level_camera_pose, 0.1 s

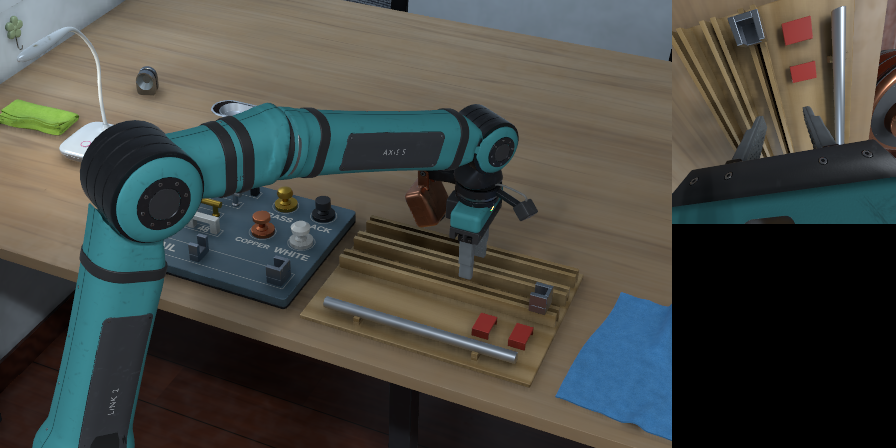R 200 1080 1412, -1 100 0, -43 0 -90, 52. Camera 1935, -1 58 81, 100 2 0
R550770603499600500457500410052

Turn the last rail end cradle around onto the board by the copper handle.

R565770599500600500457500410052
